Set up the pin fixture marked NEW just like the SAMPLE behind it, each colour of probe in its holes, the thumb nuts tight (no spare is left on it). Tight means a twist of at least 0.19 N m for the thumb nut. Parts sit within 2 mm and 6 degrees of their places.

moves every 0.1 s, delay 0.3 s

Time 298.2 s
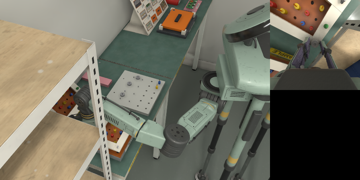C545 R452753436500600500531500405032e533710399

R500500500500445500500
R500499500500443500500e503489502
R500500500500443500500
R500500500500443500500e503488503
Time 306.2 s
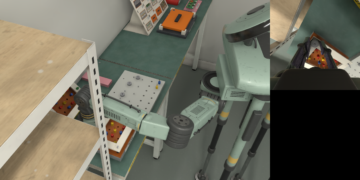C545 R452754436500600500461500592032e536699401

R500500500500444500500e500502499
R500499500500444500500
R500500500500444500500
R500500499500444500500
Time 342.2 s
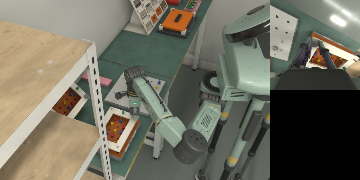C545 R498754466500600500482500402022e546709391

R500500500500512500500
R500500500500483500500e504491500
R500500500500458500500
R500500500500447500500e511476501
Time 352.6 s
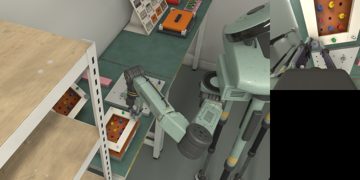C545 R498754467500600500428500570022e548705392

R500500500500554500500e499502500
R500500500500552500500e502497500
R500500500500553500500e501500499
R500500500500553500500e501498500
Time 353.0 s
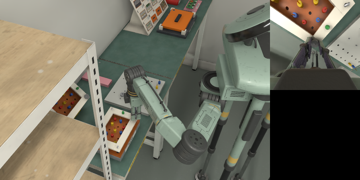C545 R498754467500600500498500600022e546710391

R500500500500553500500e500500500
R500500500500552500500e501498500
R500500500500553500500e500501499
R500500500500553500500e501498500
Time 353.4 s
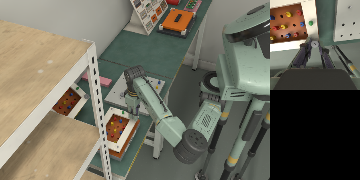C545 R499754467500600500567500574022e546709391

R500500500500553500500e498506499
R500500500500554500500e500500500
R500500500500551500500e499503499
R500500500500542500500e499502500
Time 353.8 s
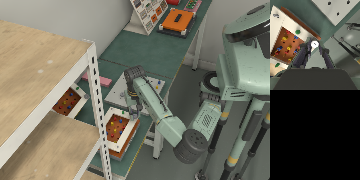C545 R499754466500600500600500506022e546710391

R500500500500533500500e503496499
R500500500500527500500e503496499
R500500500500527500500
R500499500500527500500e499504499
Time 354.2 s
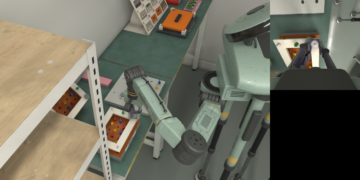C545 R499754466500600500585500447022e546709391

R500499500500527500500e503494500
R500499500500527500500e503494500
R500499500500526500500
R500499500500521500500
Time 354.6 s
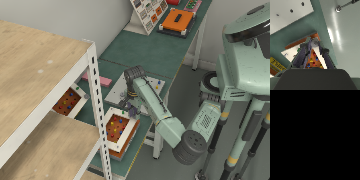C545 R499754466500600500559500419022e546709391

R501500500500514500500
R500500500500496500500
hold
hold
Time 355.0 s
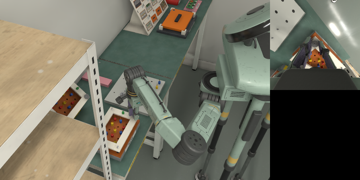C545 R498754466500600500534500406022e545711391

hold
hold
R501500500500498500512
hold
hold
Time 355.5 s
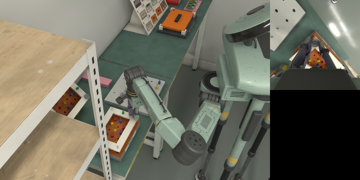C545 R498754466500600500540500408022e545711391

hold
hold
hold
R499497500
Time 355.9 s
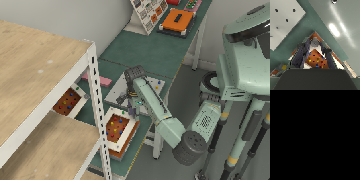C545 R498754466500600500541500409034e545711391

R500491500e501492502
R500484503500499500500e500487504
R501478510500496500500
R500479519500488500497
R500487528500474500500e488471518
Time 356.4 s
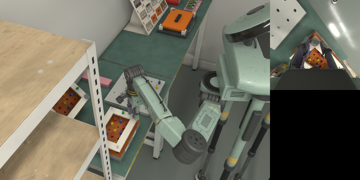C545 R498751467500600500542500409034e546708392

R501496536500462500500
R502499541500458500500e477481524
R502500545501458500500e467497526
R502500546501458500500e462505528
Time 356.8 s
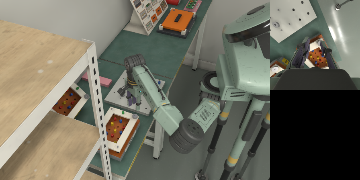C545 R499745478500600499570500428034e541697399

R502500546501457500500e465500532
R502501546500457500500e468498534
R501501547500457500500e467502537
R501500546501458500500e471501537
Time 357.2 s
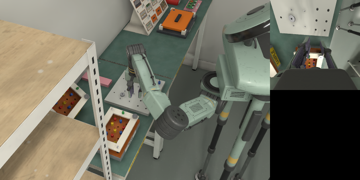C545 R500745496500600499598500480031e527696411

R501500545501458501500e475499538
R502500546500457501500e476501540
R502500545500458500500e479501541
R502500545501457500500e481504542
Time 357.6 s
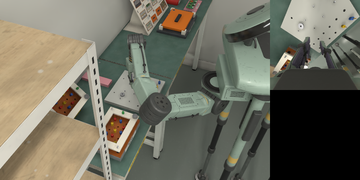C545 R500745516500600499591500541031e514695428

R502500544501457501500e486499541
R502501542501458501500e487503539
R501503537501461501500e491501534
R501507528501468500500e494501526
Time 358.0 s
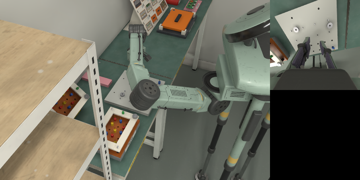C545 R501745534500600499551501586031e507696445

R500513520501478500500e492511519
R500523515501489500500e489522514
R500532511
R501533505
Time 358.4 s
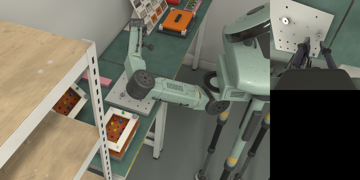C545 R502748547500600500508500600031e503698458

R501529501500500500500
R500520500
R500513500
R500505500
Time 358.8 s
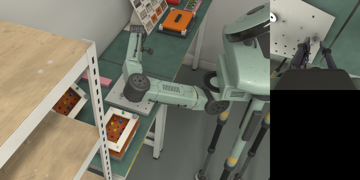C545 R502761550500600500505500600031e500706460

hold
hold
hold
hold
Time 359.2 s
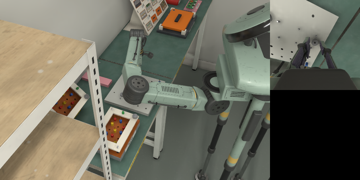C545 R502764550500600500505500600031e499708460

R502505500
R504510500
R503512500
R501510500e500501499
R500505500
hold
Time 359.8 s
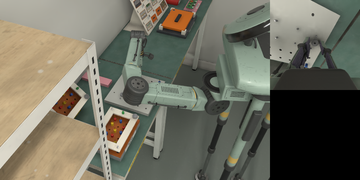C545 R503767550500600500505500600031e499709460

hold
R500500500500500500469
hold
hold
hold
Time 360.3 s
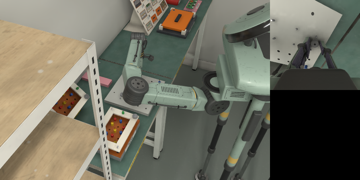C545 R503768550500600500505500600031e499709460

hold
hold
hold
hold
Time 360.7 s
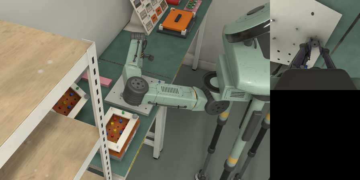C545 R503768550500600500505500600023e499709460

hold
hold
R500494500
R500485500
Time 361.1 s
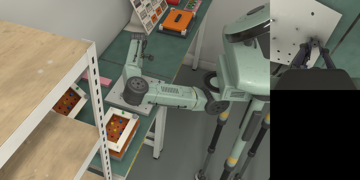C545 R503769550500600500505500600022e499709460

R500473500
R500463499
R499458494e507480496
R498460488500498500500e508480491
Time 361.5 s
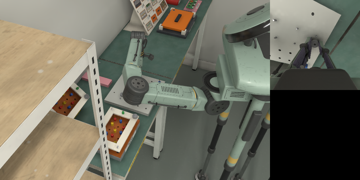C545 R503764550500600500505500600022e500707460

R496470478500490500500e509483480
R494481467500481500500e511487469
R492491456499475500500e514491458
R491497449499473500500e517495453
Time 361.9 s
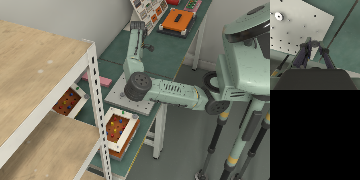C545 R502748546500600500503500600022e503699455

R491500446500472499500e521496450
R491500446500472499500
R490500446499472499500
R490500445499473500500
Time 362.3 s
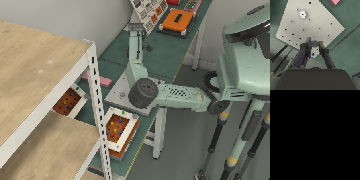C545 R499745528499600500468500595022e510696436

R490500447499473500500e531498459
R491500447499473500500e534496462
R491500447499473500500e534498465
R491500446500473500500e535500468
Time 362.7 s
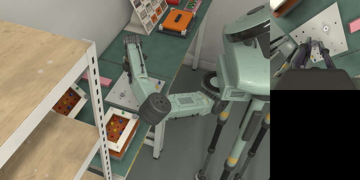C545 R495745505500600501433500575022e522696417

R490500445500473499500e535501471
R490500445499473499500e535499475
R490500446499472500500
R491500448499473500500
